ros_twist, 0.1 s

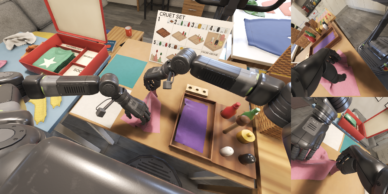R 434 130 121, 0 0 -100, 9 100 0, 0, tips 15 44 122, 20 57 125, 4 54 125, -12 50 121, -28 53 109. L 288 156 51, 0 1 -100, 4 100 1, 52, tips 15 -13 124, 21 -80 125, 4 -81 125, -13 -80 122, -28 -83 109. Base. Head 20 54. Camera 81 27 608, 51 20 -84, 34 -94 -1

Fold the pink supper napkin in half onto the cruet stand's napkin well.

right_twist: {linear: {x: 0.002, y: 0.009, z: 0.025}, angular: {x: 0.00, y: 0.00, z: 0.00}}
right_gripper: {position: 0.000}
right_thumb: {thumb_x: 0.000, thumb_y: 0.000, thumb_z: 0.000}
right_index: {index_x: 0.000, index_y: 0.000, index_z: 0.000}
right_middle: {middle_x: 0.000, middle_y: 0.000, middle_z: 0.000}
right_ring: {ring_x: 0.000, ring_y: 0.000, ring_z: 0.000}
right_little: {little_x: 0.000, little_y: 0.000, little_z: 0.000}
left_twist: {linear: {x: 0.018, y: -0.028, z: 0.029}, angular: {x: -0.03, y: -0.02, z: -0.04}}
left_gripper: {position: 0.052}
left_thumb: {thumb_x: 0.000, thumb_y: 0.000, thumb_z: 0.000}
left_index: {index_x: 0.000, index_y: 0.000, index_z: 0.000}
left_middle: {middle_x: 0.000, middle_y: 0.000, middle_z: 0.000}
left_ring: {ring_x: 0.000, ring_y: 0.000, ring_z: 0.000}
left_little: {little_x: 0.000, little_y: 0.000, little_z: 0.000}
cmd_vel: {linear: {x: 0.000, y: 0.000}, angular: {z: 0.00}}
head: {pan: 0.00, tilt: 0.00}
